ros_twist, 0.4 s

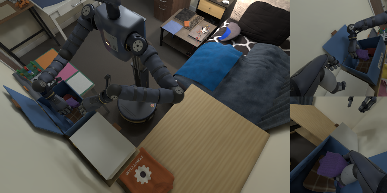R 593 33 378, 0 1 -100, 0 100 1, 19, tips 16 30 125, 21 64 126, 4 64 125, -13 59 122, -28 60 109. L 500 234 540, 25 -18 -95, -77 56 -31, 50, tips 15 -14 124, 21 -79 126, 4 -79 125, -12 -80 121, -27 -82 109. Base. Camera 518 678 1310, -31 -31 -90, -67 75 -3

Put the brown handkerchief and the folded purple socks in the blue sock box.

right_twist: {linear: {x: -0.001, y: 0.004, z: -0.070}, angular: {x: -0.05, y: -0.01, z: 0.00}}
right_gripper: {position: 0.017}
right_thumb: {thumb_x: 0.000, thumb_y: 0.000, thumb_z: 0.000}
right_index: {index_x: 0.000, index_y: 0.000, index_z: 0.000}
right_middle: {middle_x: 0.000, middle_y: 0.000, middle_z: 0.000}
right_ring: {ring_x: 0.000, ring_y: 0.000, ring_z: 0.000}
right_little: {little_x: 0.000, little_y: 0.000, little_z: 0.000}
left_twist: {linear: {x: 0.000, y: 0.001, z: 0.000}, angular: {x: 0.00, y: 0.00, z: 0.00}}
left_gripper: {position: 0.050}
left_thumb: {thumb_x: 0.000, thumb_y: 0.000, thumb_z: 0.000}
left_index: {index_x: 0.000, index_y: 0.000, index_z: 0.000}
left_middle: {middle_x: 0.000, middle_y: 0.000, middle_z: 0.000}
left_ring: {ring_x: 0.000, ring_y: 0.000, ring_z: 0.000}
left_little: {little_x: 0.000, little_y: 0.000, little_z: 0.000}
cmd_vel: {linear: {x: 0.000, y: 0.000}, angular: {z: 0.000}}
